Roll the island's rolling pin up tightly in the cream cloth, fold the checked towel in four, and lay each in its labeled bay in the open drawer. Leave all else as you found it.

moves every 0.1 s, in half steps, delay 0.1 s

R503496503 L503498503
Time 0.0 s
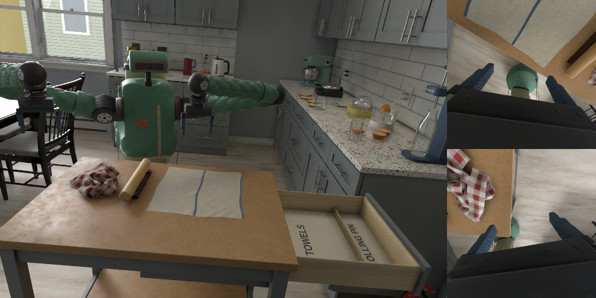C522 R336604528500600500405500470110e235574600 L482608565500600500405500470110e576574646

R500492503 L501494504
R500482503e505482493 L500484503e498490491
R501470504e506466492 L500470503e498474491
R503456503e506454492 L501458501e499462493
R503450503e507450493 L503450503e496460493
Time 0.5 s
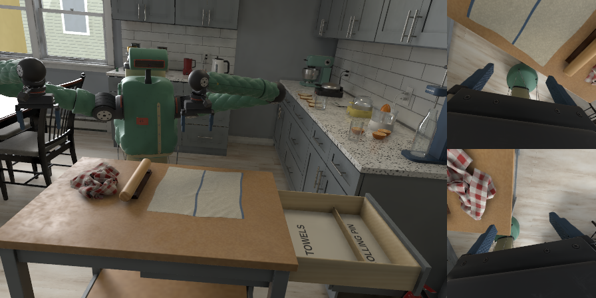C522 R336600528500600500405500470110e235571600 L482604565500600500405500470110e576571646

R501446501e509450492 L503446503e496460493
R500448503e506454492 L500450503e496462493
R501452504e506454492 L500454503e498462491
R503456503e506454492 L501458501e498462491
R503456503e506452492 L501458501e499462493
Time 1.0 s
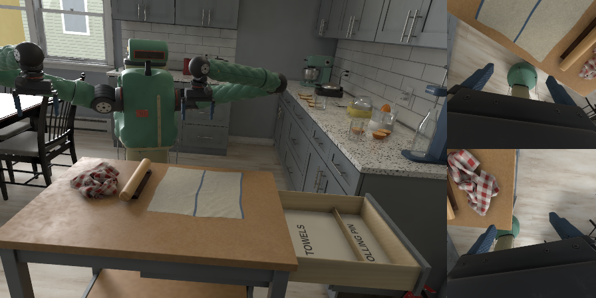C522 R336586528500600500405500470110e236559600 L482591565500600500405500470110e576559646

R501456504e507452493 L501456504e498462491
R500454503e507452493 L501454504e498462491
R501454501e506454492 L503454503e498462491
R503454503e506452492 L501454501e498460491
R501456504e506452492 L501458501e498460491
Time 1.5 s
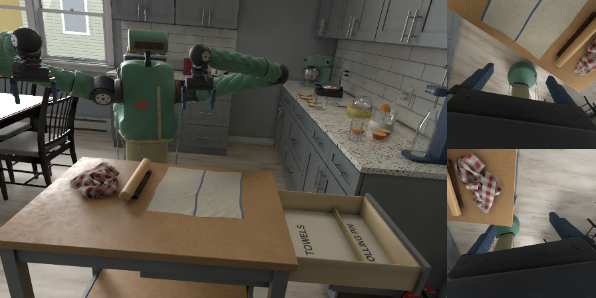C522 R336575528500600500405500470110e236547600 L482579565500600500405500470110e576547646

R501464504e505454493 L500466503e499464493
R501478504e506468492 L501480504e499478493
hold
R501496501
hold
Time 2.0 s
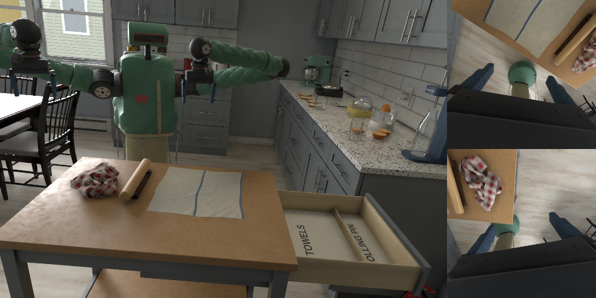C522 R336569528500600500405500470110e235539600 L482573565500600500405500470110e577539646

hold
hold
B500502499
B502508496
B505519492
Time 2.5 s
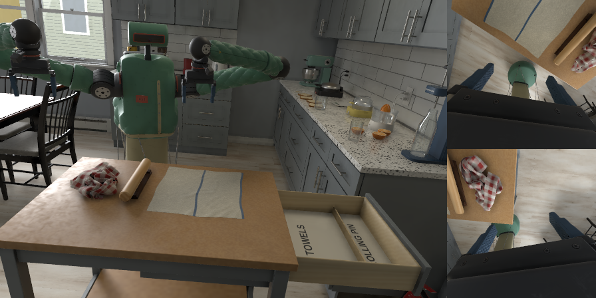C522 R336569528500600500405500470110e235539601 L482573565500600500405500470110e577539646

B507530487
B510540482
B512547478
B514554475
B516560473
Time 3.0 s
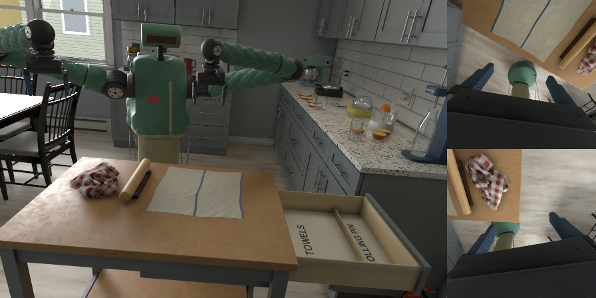C522 R347569533500600500403500477110e249538610 L495573561500600500403500477110e592539638

B516562472
B516563471
B515560473
B514556475
B514552477
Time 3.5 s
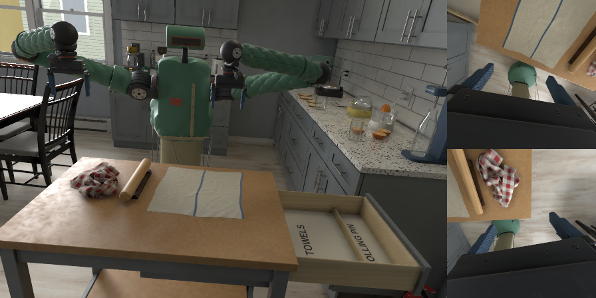C522 R363569540500600500401500487110e274539628 L514573552500600500401500487110e618539618

B512545480
B508535484
B506524489
B503513495
hold
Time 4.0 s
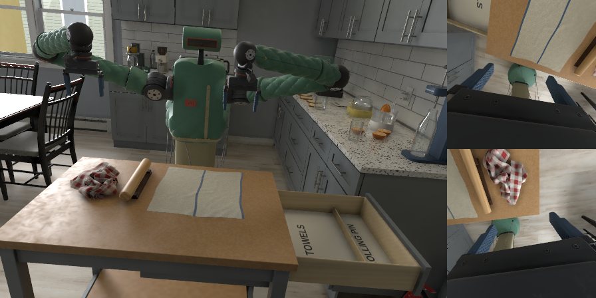C522 R374569544500600500400500493110e292539638 L525573546500600500400500493110e634539603

hold
hold
hold
hold
hold
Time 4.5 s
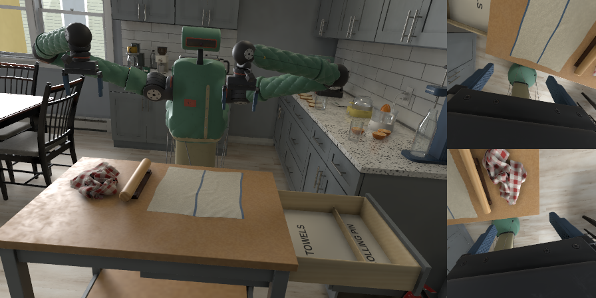C522 R373569544500600500400500493110e293539638 L524573546500600500400500493110e635539603

hold
hold
hold
hold
L489506499500500500465
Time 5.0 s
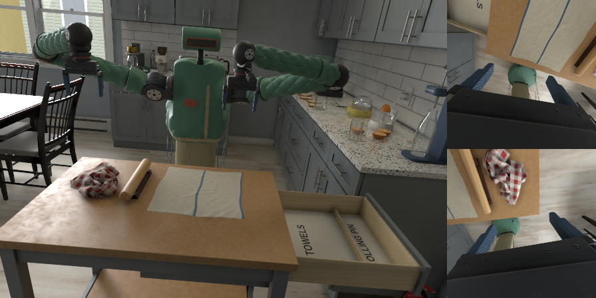C522 R373569544500600500400500493110e293539638 L524573546500600500400500493110e635539603

L471518494
L443532487500502500500
L419546481500504500500
L404554476499504501500e427508426
L398558475499504501500e418506425
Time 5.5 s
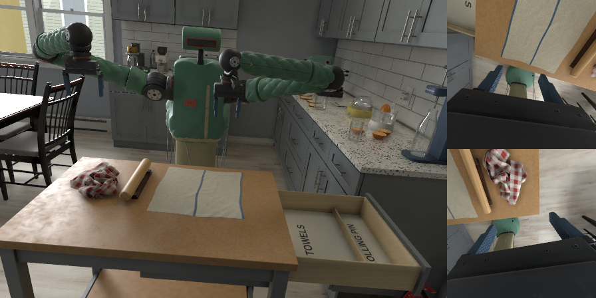C522 R373569544500600500400500493110e293539638 L509582542501600501400501495075e626540593

L398558475
L397560477499504501500
L398558475
L397560474499502501500e401526433
L397558474499502501500e398524438
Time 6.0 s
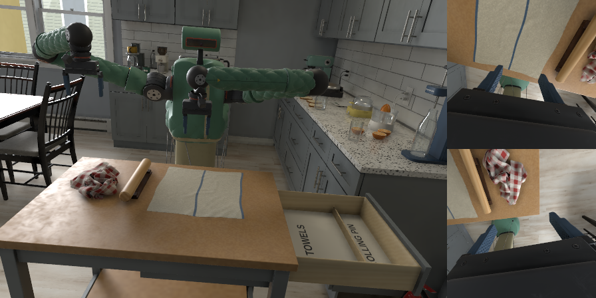C522 R373569544500600500400500493110e293539638 L480599535501600500400501498075e603543574

L395558475499504501500e399530443
L397558477499504501500e397536447
L398558475499504501500e393540451
L400556474e394538458
L398558475499502501500e389542462
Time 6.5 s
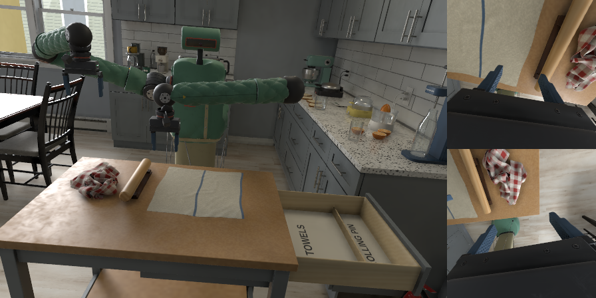C522 R373569544500600500400500493110e293539638 L451616527501600501400501501075e576550560

L404554476499504501500e391546468
L414550478499504501500e401542475
L434536483
L461520489
L483506496
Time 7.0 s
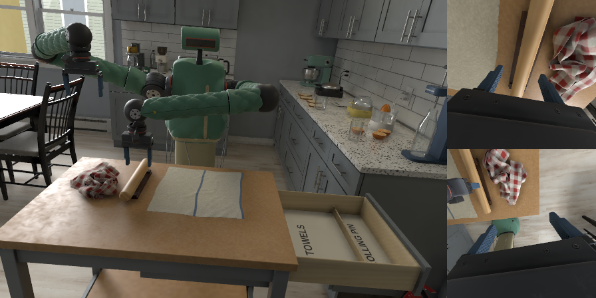C522 R373569544500600500400500493110e293539638 L428630521501600501400501503075e551558553

hold
hold
hold
hold
hold
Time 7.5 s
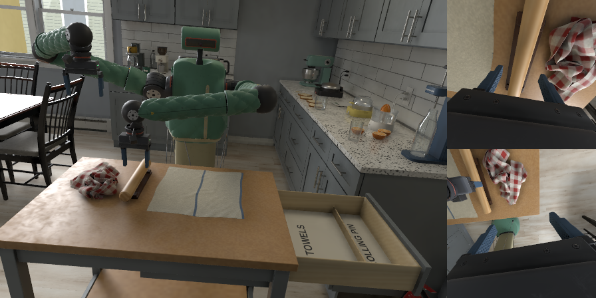C522 R373569544500600500400500493110e293539638 L426631521500600500400500503075e548559552

L503496503
L505494503
hold
hold
hold
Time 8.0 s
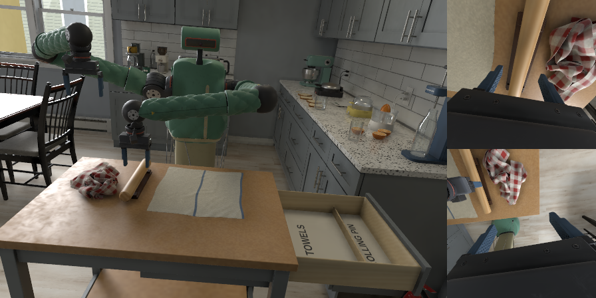C522 R373569544500600500400500493110e293539638 L427630521500600500400500503075e549559552

hold
L500516503
L501538501
L503556503e486538493
L503560503e483538493
L503550503e488534495
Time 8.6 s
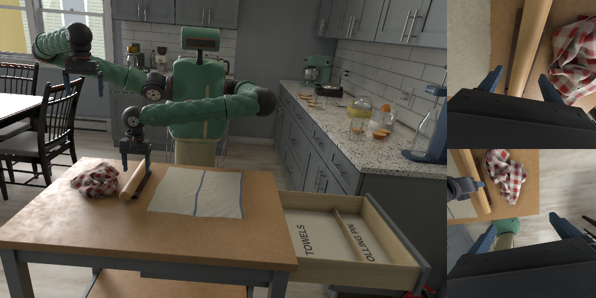C522 R373569544500600500400500493110e293539638 L427638521500600500400500503075e548563552

L501530501
L501512501
L503502503
hold
hold
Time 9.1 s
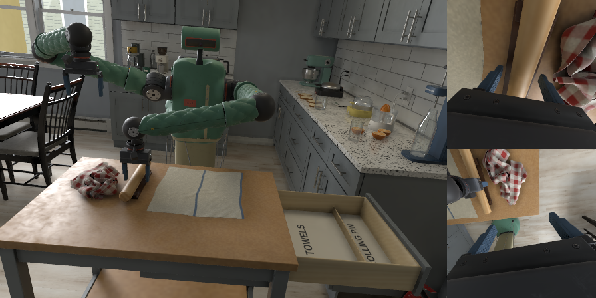C522 R373569544500600500400500493110e293539638 L427647521500600500400500503075e548568551

L501496501500502500460
L501496501500502500460
L501496501500500500460
L501496501499500501460
L501496501499500501460
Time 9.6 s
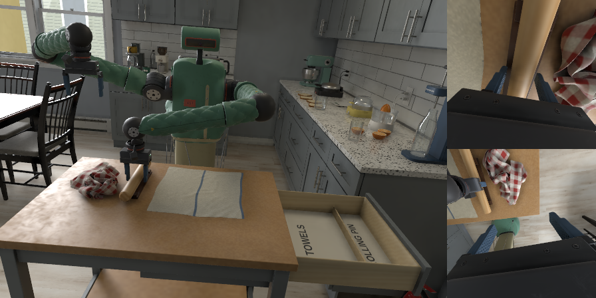C522 R373569544500600500400500493110e293539638 L427647521500600500400500504048e548568551

L503498503500500500490
L503498503500500500490
L503498503500500500490
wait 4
R512508508500506500460e501512486 L503480503
R526524514500514500460e497526481 L507460502
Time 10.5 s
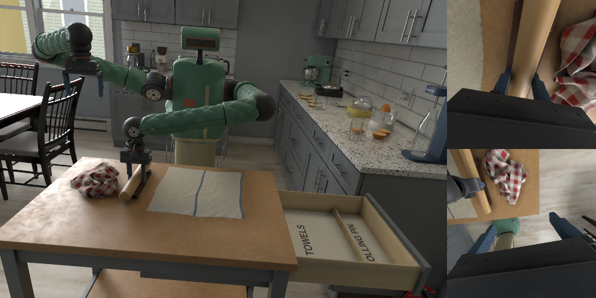C522 R374569544500600500400500494110e293538638 L427646521500600500400500504041e548568551

R545548527499528499460e498524483 L534442499
R561568536499538499460e501510486 L567438500
R574578541499540499460e505502482 L600458502
R579586545499542499500e510500475 L623482501
R579588545499540499500e513496470 L632500498500502500500
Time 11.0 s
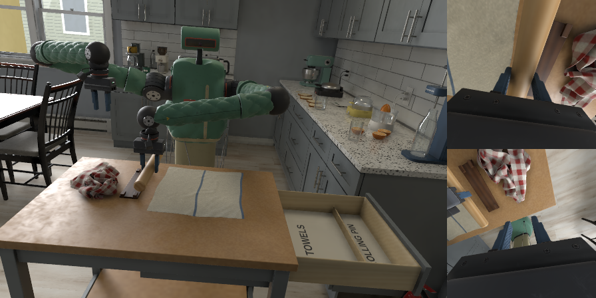C522 R388587552501600499403501524040e293542634 L444635521500600499400500504041e562561554

R578590543500540497500e517492461 L631506497501502499500
R575586543499540496500e523488456 L625508499
R575586543499540496500 L618514500
R572582543497542497500 L594526500500502500500
R566574538499540499500 L559538501e536526514
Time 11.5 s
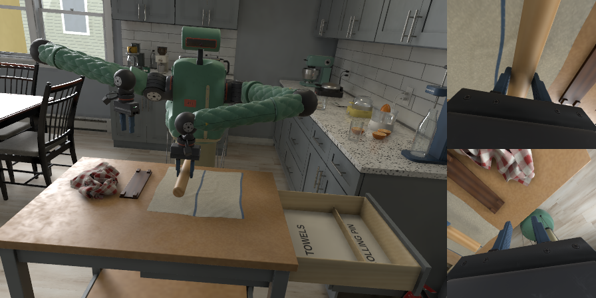C522 R411614564502600497422503563040e299538622 L479640520500600500400500506041e596564565

R549556529500530497500e529500445 L530542500e510524502
R531532518500518497500e512524460 L508534501e496524493
R515516511500510497500 L500522503e492518494
L500506503
hold
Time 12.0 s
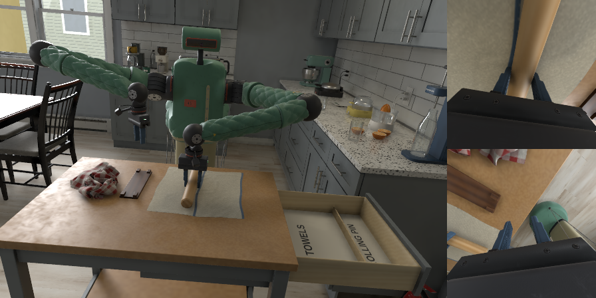C522 R419624568503600497434504575040e303540614 L483648519500600500400500506041e598567566

hold
hold
hold
hold
L500496503
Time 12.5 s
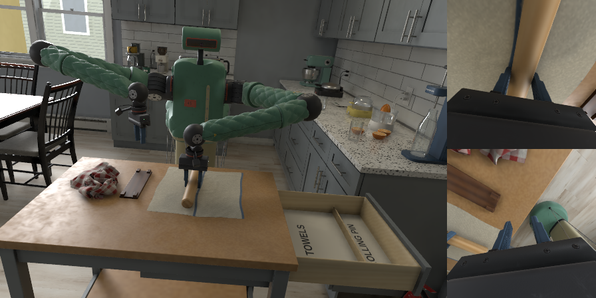C522 R419623568503600497434504575040e303540614 L483648520500600500400500506041e598567566

R501496504 L500496503
R504494504 L500496503
R503494503
hold
hold
hold
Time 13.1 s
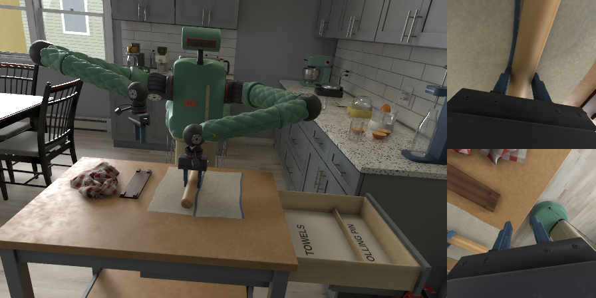C522 R419623569503600497434504575040e303540614 L482649520500600500400500506041e598568565

L500496503500500500513
hold
L503496503
hold
hold
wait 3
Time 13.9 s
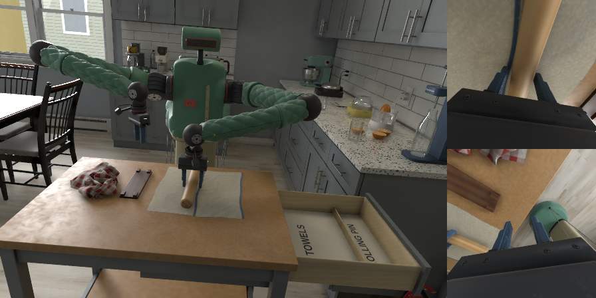C522 R419623569503600497434504575040e303540614 L482649520500600500400500506054e598567565

L504498502
hold
hold
hold
L500478503
L499456499500498500500
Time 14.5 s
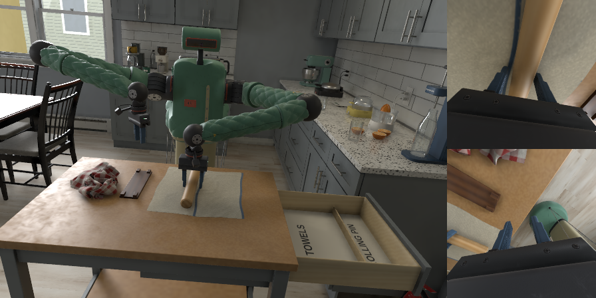C522 R419623569503600497434504575040e303540614 L483647520500600500400500506054e598567566

L481438479500486500500
R505498503 L462432457500472500500
R518506500e515508468 L439450428500460497500e412480463
R538516498e529512445 L424476407502450496500e384492453
R571530493 L417496400500448497500e371508454
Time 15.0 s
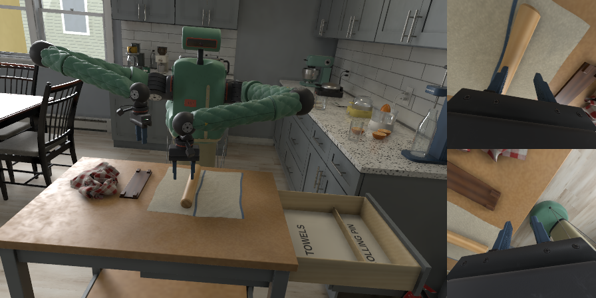C522 R422624569503600497434504575040e304540612 L472634507501600501402501482054e588561562

R603542492 L417502400499450499500e371520459
R617546493 L424508405499450499500e368526465
R611544496 L432516416499452499500e371530472
R582532499 L447514440499464499500
R551518500 L464506462499476499500
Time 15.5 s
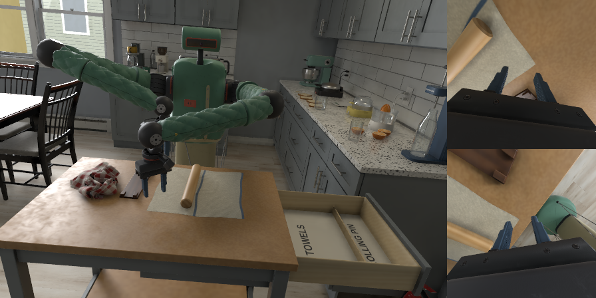C522 R448636566502600498433503574040e329535584 L451638481503600504420505440054e555564552

R525506502 L483502483497488500500
L496500498497496500500
L504498502
hold
hold
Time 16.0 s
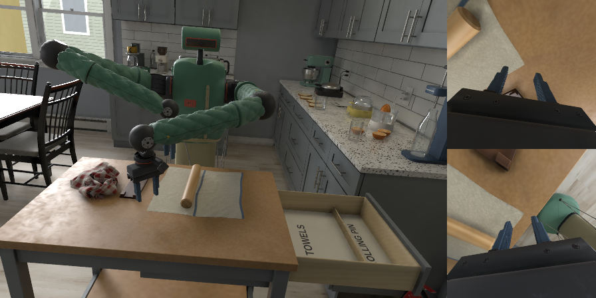C522 R452638566503600497434504575040e336535578 L447638478503600503425505434054e547566551

hold
R501498501
R503498500
hold
hold
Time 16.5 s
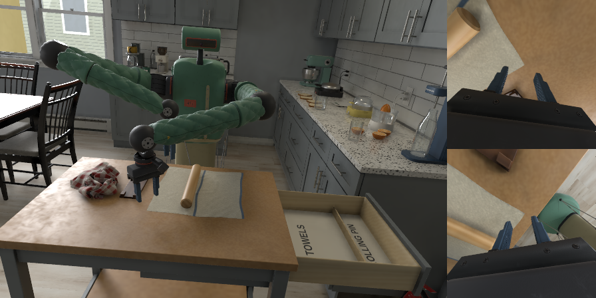C522 R453638565503600497434504575040e336535578 L447639478503600503425505434054e547566551

hold
R503508503 L503506503500500500486
R501520504 L503520503
R501536504 L504536502
R503546503 L504546502
R503540503 L504538502e485528498
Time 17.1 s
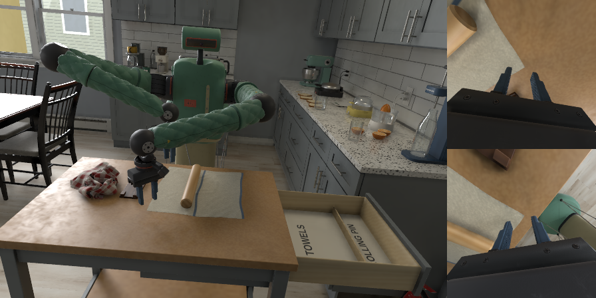C522 R453643566503600497434504575040e336538576 L448643478503600503425505434040e547569551

R501526501 L503526503
R500512503 L503510503
R501506504 L501506504
L501500501
hold
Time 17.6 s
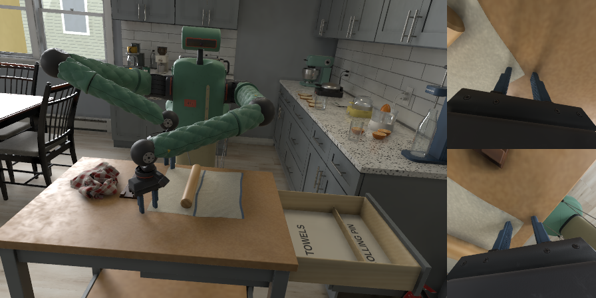C522 R452651566503600497434504575040e337542573 L448651478504600503425505434040e547572551

hold
R509500492500500500460 L511500509500500500460
R518500484 L519502518
R521500481 L522502518
R518500487 L519500515500500500500
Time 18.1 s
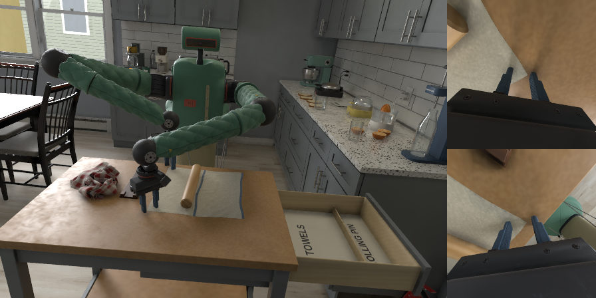C522 R454651564503600498434504575037e339542572 L449651479503600503425504434024e549572551

Re506502495
R503496500 L504496504500502500500
R505480503500494500500 L505480503499508501500
R514462504501486504500 L514462501498514504500
R530442503501476507500 L528440499498522507500e527486506
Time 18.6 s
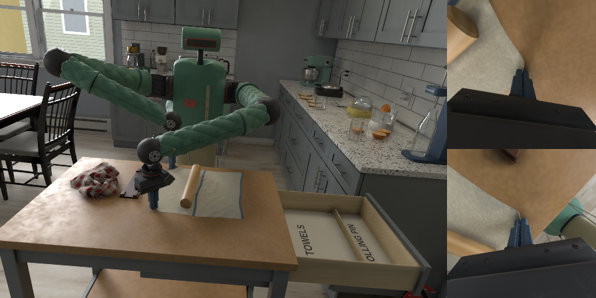C522 R456649562503600498432504573002e341541571 L452650481503600502424504435002e553571551

R544434504502470511500 L544432498499530511500e538484507
R556440504499468514500 L557438498502532514500
R565454501496468517500 L564454497506532516500
R567468497496468520500e604466464 L565468498507530517500
R567474497496470520500e610468467 L565474498507530517500
